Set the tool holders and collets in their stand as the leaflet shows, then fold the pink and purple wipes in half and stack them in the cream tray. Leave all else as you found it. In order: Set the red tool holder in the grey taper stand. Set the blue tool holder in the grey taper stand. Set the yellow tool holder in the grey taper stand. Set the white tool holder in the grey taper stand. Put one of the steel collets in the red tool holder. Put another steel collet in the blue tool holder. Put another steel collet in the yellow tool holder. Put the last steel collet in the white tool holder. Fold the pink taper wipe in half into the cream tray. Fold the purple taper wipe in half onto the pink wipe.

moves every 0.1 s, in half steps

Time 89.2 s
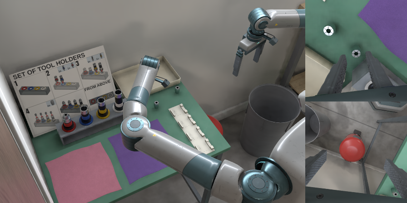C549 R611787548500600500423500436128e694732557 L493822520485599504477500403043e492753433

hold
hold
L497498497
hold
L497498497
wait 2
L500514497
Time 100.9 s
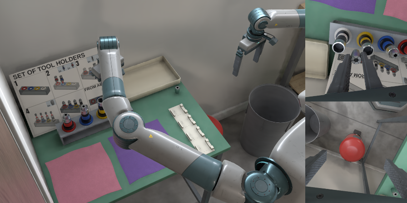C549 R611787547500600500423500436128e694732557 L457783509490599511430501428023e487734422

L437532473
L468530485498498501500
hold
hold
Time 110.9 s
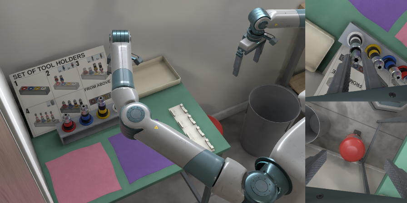C549 R611787547500600500423500436128e694732557 L469784516490599503467500405023e492733431

L500506497
L500520497
L502534499501502502500
L502542499
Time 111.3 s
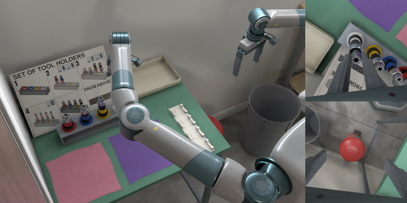C549 R611787547500600500423500436128e694732557 L469787516490599503467500406023e492735430

L502536499
L500524497
hold
hold
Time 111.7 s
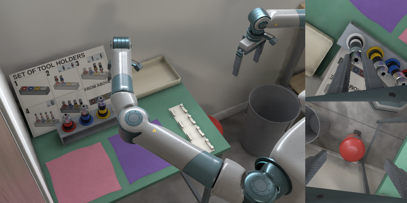C549 R611787547500600500423500436128e694732557 L469792516490599504467500406023e491738430

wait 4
L503500497
hold
hold
hold
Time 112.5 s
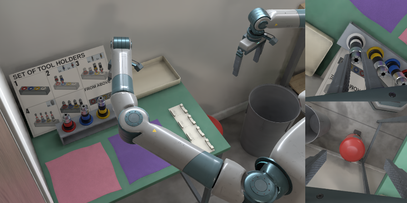C549 R611787547500600500423500436128e694732557 L469792516489599504467500406023e491738430

L500500497500500500514
hold
hold
hold
L502494496
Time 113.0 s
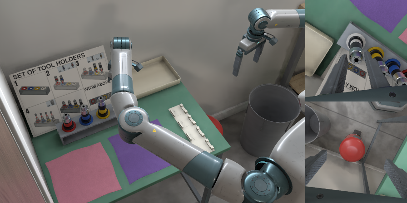C549 R611787547500600500423500436128e694732557 L469793516490599504467500406037e491738430

L503476497
L503452497
L502424499
L502408496
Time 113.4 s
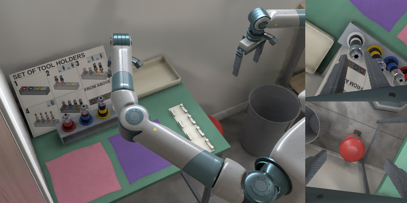C549 R611787547500600500423500436128e694732557 L469787516489599504467500406037e492734430

L502410496
L503424497
L500452497
L500476497
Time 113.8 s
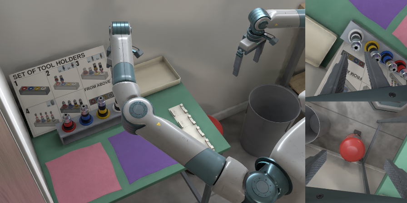C549 R611787547500600500423500436128e694732557 L469774516490599504466500406037e494728432

hold
hold
hold
B500501501
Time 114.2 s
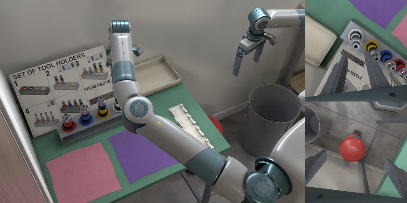C549 R611787547500600500423500436128e694732557 L469773516490599504467500406037e495727432

B501507511
B503518528
B505528544
B506534552
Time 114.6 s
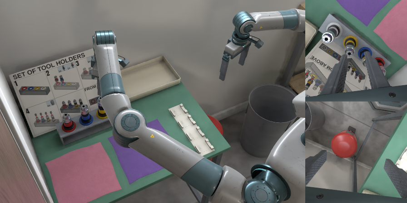C549 R589787539500600499430499429128e676732557 L451773494489599502476500403037e487727417

B506533551
B505526540
B502514523
hold
